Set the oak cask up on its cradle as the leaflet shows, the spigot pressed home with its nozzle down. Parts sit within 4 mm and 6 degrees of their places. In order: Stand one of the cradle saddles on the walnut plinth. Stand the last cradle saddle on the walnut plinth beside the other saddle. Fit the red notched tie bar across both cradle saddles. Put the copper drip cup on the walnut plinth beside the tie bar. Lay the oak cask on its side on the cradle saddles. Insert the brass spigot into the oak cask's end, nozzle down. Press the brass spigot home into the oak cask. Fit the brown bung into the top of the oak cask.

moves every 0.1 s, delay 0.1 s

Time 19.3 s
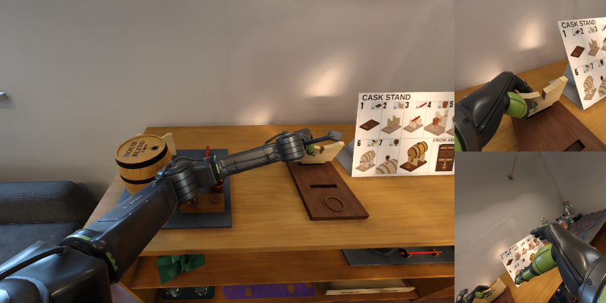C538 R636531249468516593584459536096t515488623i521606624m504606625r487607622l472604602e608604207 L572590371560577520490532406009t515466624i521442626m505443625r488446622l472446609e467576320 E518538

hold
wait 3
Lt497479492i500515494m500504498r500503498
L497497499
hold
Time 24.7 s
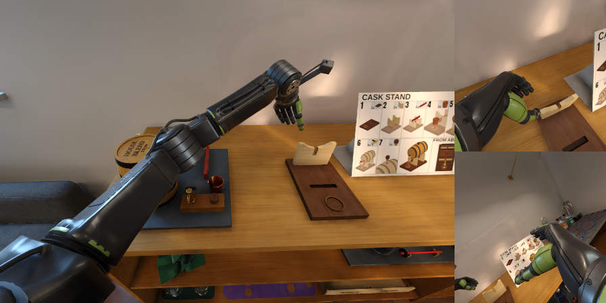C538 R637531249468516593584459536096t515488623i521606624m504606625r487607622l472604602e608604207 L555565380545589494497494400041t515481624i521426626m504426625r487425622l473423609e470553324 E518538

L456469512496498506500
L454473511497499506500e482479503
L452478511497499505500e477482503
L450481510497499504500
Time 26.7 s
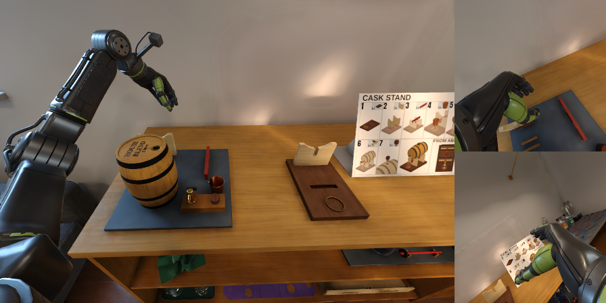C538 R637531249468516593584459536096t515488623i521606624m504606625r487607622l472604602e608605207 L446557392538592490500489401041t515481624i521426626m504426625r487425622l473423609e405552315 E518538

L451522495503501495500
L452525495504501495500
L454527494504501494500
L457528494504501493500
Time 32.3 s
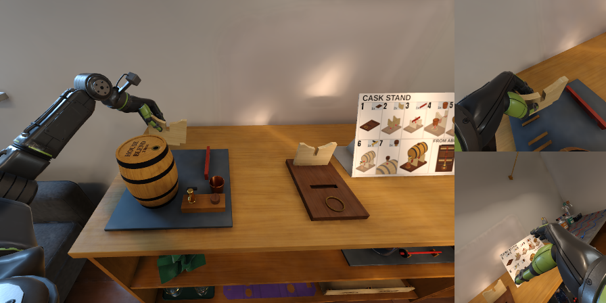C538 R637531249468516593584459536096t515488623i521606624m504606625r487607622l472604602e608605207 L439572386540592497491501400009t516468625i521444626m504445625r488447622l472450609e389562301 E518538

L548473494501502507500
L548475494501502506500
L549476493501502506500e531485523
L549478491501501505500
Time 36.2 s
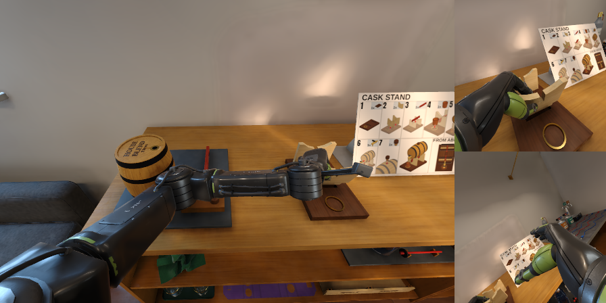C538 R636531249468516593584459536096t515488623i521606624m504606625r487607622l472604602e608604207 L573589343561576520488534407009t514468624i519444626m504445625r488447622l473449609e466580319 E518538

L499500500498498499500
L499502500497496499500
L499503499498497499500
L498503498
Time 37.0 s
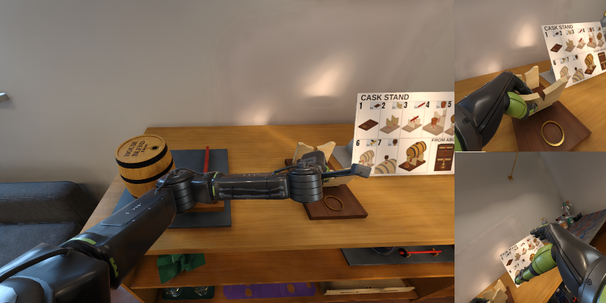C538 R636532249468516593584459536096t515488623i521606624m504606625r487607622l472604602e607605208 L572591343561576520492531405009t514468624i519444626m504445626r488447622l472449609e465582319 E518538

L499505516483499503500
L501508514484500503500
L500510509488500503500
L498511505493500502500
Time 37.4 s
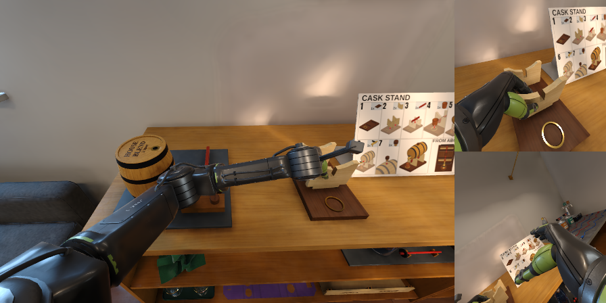C538 R636532249468516593584459536096t515488623i521606624m504606625r487607622l472604602e608605207 L573592347560580503492509401009t516468624i519444626m504445626r488448622l472449609e468578319 E518538

L498511502
hold
hold
hold
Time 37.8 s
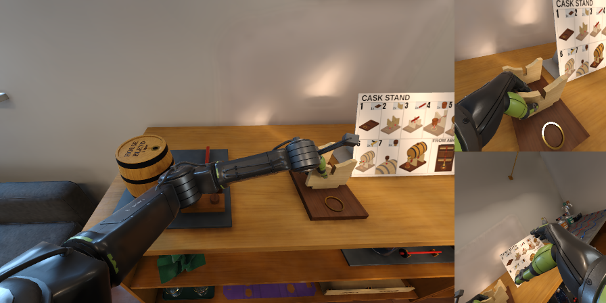C538 R637532249468516593584459536096t515488623i521606624m504606625r487607622l472604602e608605208 L573593349559580498492504400008t517468624i519444626m504445625r488448622l472449609e468578319 E518538

hold
L498500499501500501500t496478492i501519492r500502499l501501500
L498494498503500500500
L499493497505500499500
L499494496507500498500i497515493m500502499
L498497495507501499500
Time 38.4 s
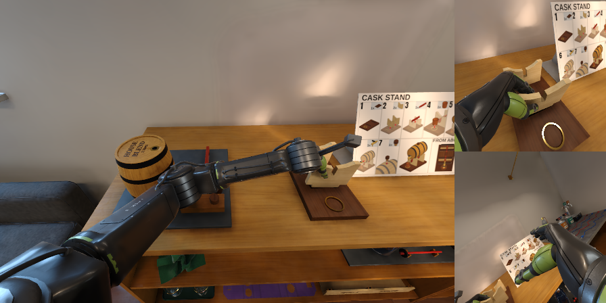C538 R637532249468516593584459536096t515488623i521606624m504606625r487607622l472604602e608605207 L573592348559580501492508401009t515469625i523446626m504445625r487447622l472448609e468578319 E518538

L498498496507501499500
L499498496507500499500t500476491i500516493
L499498495507500499500
L499498494507501499500e499500501
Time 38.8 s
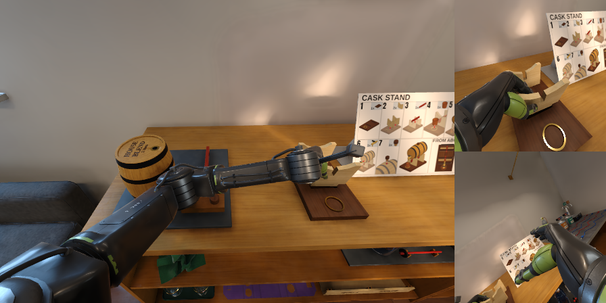C538 R636532249468516593584459536096t515488623i521606624m504606625r487607622l472604602e608605207 L573591347560579510492518402009t513469625i520445626m504445625r487447622l472449609e467579319 E518538

L499498495507501499500
L499497496507501498500t501476492i497514494l500501500
L499498496507500498500
L499499496507500499500
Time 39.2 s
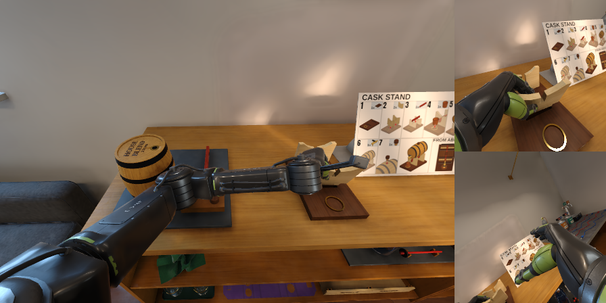C538 R637531249468516593584459536096t515488623i521606624m504606625r487607622l472604602e608604207 L573590345562577517491529405009t514469625i523446626m504445625r487447622l472448610e466580319 E518538

L499498496506501499500t502475491i498516493
hold
L498499499501500500500
hold
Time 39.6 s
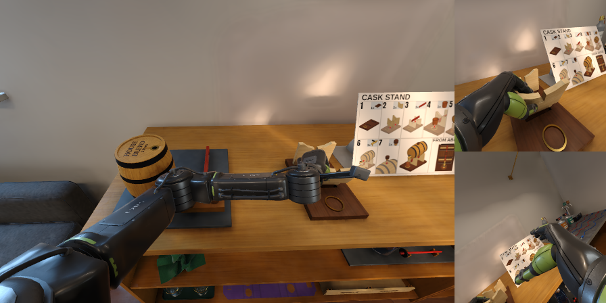C538 R636531249468516593584459536096t515488623i521606624m504606625r487607622l472604602e608604207 L573590344563574523491537407009t514469625i520445626m504445625r487447622l472449610e465581319 E518538

hold
hold
L499500501498499499500
L499501501497497497500t503476492i500517493l500500499
L498502501496497497500
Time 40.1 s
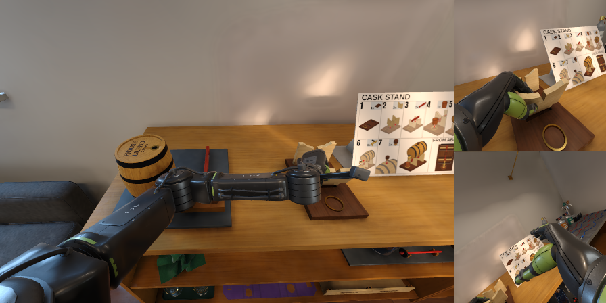C538 R636531249468516593584459536096t515488623i521606624m504606625r487607622l472604602e608604207 L573590344563574523492536407009t513469625i520445626m504445625r487447622l472449610e465581319 E518538

L498505500496498498500
L498508501497498499500
L498511499
L499500503500500500500
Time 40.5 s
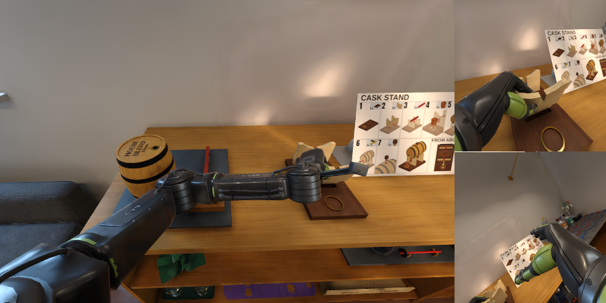C538 R636531249468516593584459536096t515488623i521606624m504606625r487607622l472604602e608605208 L573589345565573523496534406009t514469625i520445626m504445625r487447622l472449609e466582319 E518538

hold
hold
L499503501t504476491m500501499l499500500
hold
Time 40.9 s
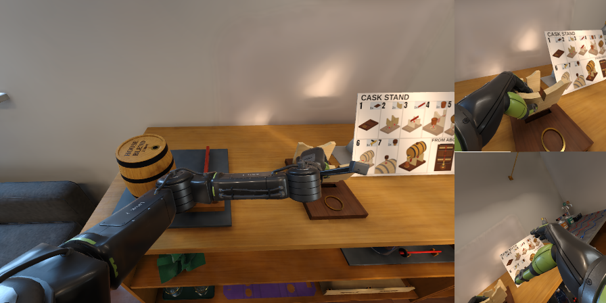C538 R636531250468516593584459536096t515488623i521606624m504606625r487607622l472604602e608604208 L573588346565572524496535406009t514469625i520445626m504445625r487447622l472449609e466582319 E518538

hold
R499497502 L499504501t504477492i500518492l501501500
R499493503e500494500 Le501498498
R499490503e499490501 Le500495497
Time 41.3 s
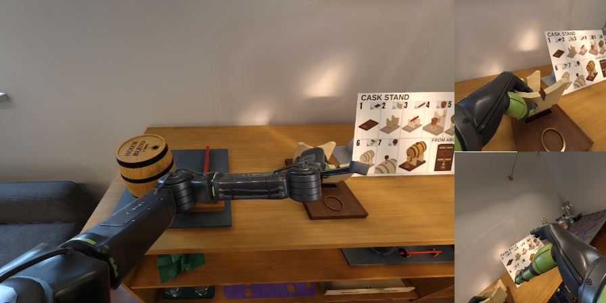C538 R636531249468516593584459536096t515488623i521606624m504606625r487607622l472604602e608604208 L573588346565572524496535406009t515468625i521444626m504444625r487447622l471448609e466582319 E518538

R499486502e498487501 Li497516493e499493496
R499484499e499485500 Le499492496
R499482498e499483500 L499499498e499490496
R499480498e499481500 Le499490495
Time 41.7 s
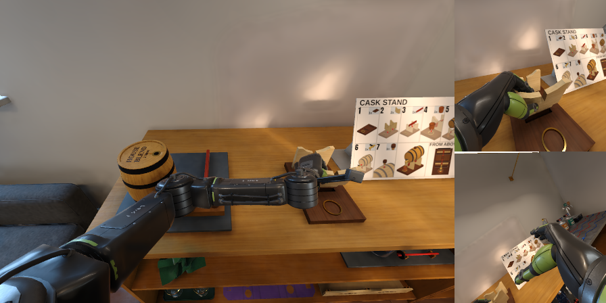C538 R636531249468516593584459536096t515488623i521606624m504606625r487607622l472604602e608604207 L573595345565573523496534406009t516469625i523445626m504445625r487447622l472449609e465585317 E518538

R498479499e499480500 Le499489495
R498480500e499481500 Le499489495
R498480500e499482500 Lt502476492i497517492m500501500e499489495
R498481499e500483501 Le500490495
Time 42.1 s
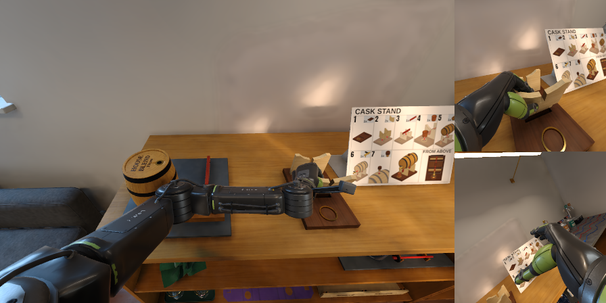C538 R636531249468516593584459536096t515488623i521606624m504606625r487607622l472604602e608604207 L573604345564573523496534406009t516469625i522445626m504445625r487447622l472449609e464589315 E518538

R498484498e500485501 L499498499e500491496
R499486499e500488500 Lt503477492i501520492e500492497
R499489499e500491500 Le501494497
R498493499e500495500
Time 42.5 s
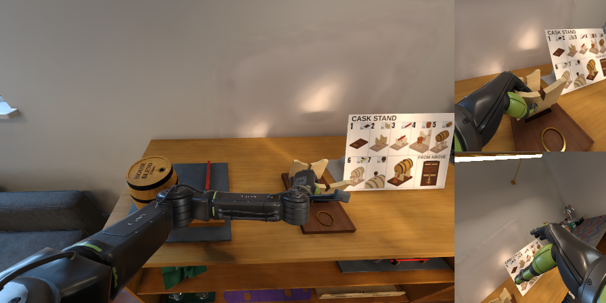C538 R636531249468516593584459536096t515488623i521606624m504606625r487607622l472604602e608604207 L573610345565573523496534406009t514468625i518444626m504444625r487448622l472449609e464591313 E518538

hold
hold
hold
hold
hold
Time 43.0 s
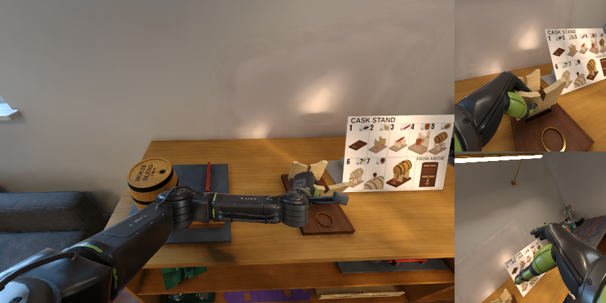C538 R636531249468516593584459536096t515488623i521606624m504606625r487607622l472604602e608604207 L573612345565573523496534406009t514468625i517444626m504444625r487448622l472449609e464592313 E518538

L498499498502501498500
L498501497504503496500
L499502497504504495500r500501500
L499502496504504496500
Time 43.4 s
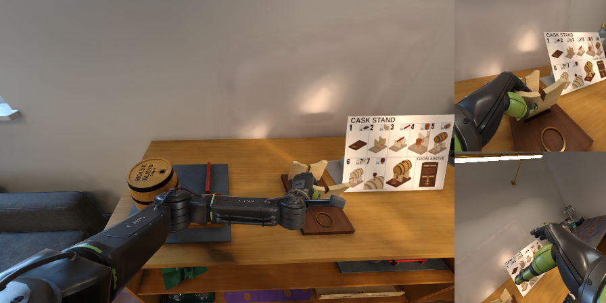C538 R636531249468516593584459536096t515488623i521606624m504606625r487607622l472604602e608604207 L573612344568570524494538408009t514468625i517444626m504444625r487448622l472449609e462593312 E518538

L498502497503502497500
L498503498
L497504497499500500500
L495504497497500500500
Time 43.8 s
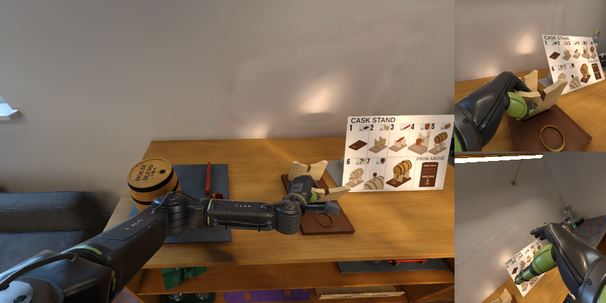C538 R636531249468516593584459536096t515488623i521606624m504606625r487607622l472604602e608604207 L573614343571567524493541409009t514468625i517444626m504444626r487447622l472449609e460596311 E518538

L496502503492500501500
L499501509486500502500
L501501512483499502500e506485508
L501502511484499502500
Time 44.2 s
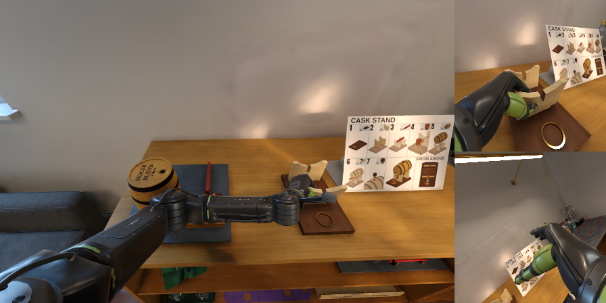C538 R636531249468516593584459536096t515488623i521606624m504606625r487607622l472604602e608604207 L572616345569571514493526404009t514468625i517444626m504444626r487447622l472449609e460594312 E518538

L501503508489500501500
L499504504494500501500
hold
hold
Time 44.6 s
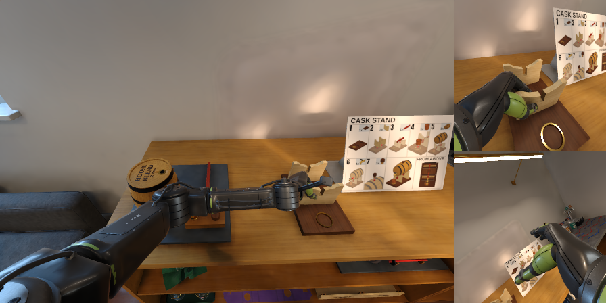C538 R636532249468516593584459536096t515488623i521606624m504606625r487607622l472604602e607605207 L573618348568573504493512401009t514468625i517444626m504444626r487447622l472449609e461591314 E518538

L499499500
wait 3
Lt502488497i502510497m500501500
Lt499500500i500501500m500501500r500501500
Lt500502500i499498500m500498500r500498500l500498500
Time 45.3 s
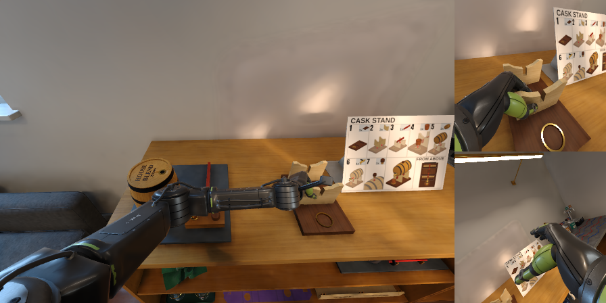C538 R636532249468516593584459536096t515488623i521606624m504606625r487607622l472604602e608605207 L573618348568574504493512401010t514469625i518443626m504444626r487447622l472449609e462591314 E518538

Lt500504500i499496500m500495500r500495500l500495500
Lt500508499i499487499m500488500r501490499l499486500
Lt501519499i500477499m500479500r500480500l499477501
Lt501527499i502471499m500475500r500468500l500467500
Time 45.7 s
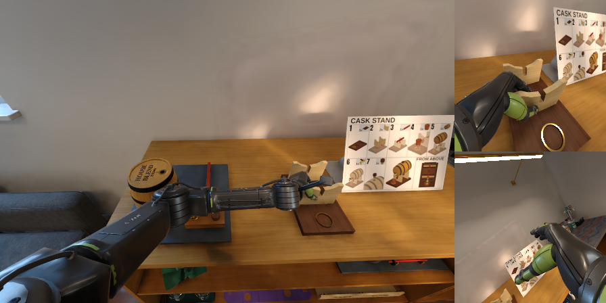C538 R636532249468516593584459536096t515488623i521606624m504606625r487607622l472604602e608605207 L573618348568574504493512401026t514476625i517434626m504435626r488439622l472439609e462591314 E518538

Lt501532499i501468499m500473501r500468501l500465495
Lt500524498i503475498m500472499r501475500
Lr500485499l501486493
Lt500504499r500489499
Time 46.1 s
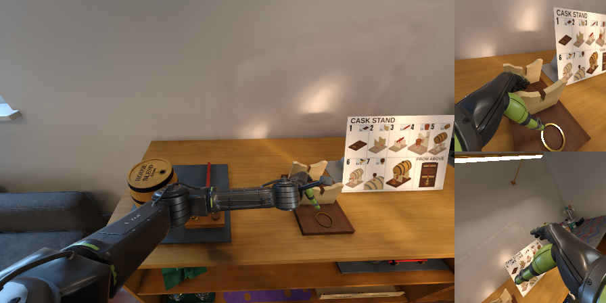C538 R636532249468516593584459536096t515488623i521606624m504606625r487607622l472604602e608605207 L573618348568574504493512401096t515510623i519397625m504399626r488402623l471400605e462591314 E518538

Li501499500l500496498
hold
L499499499
hold
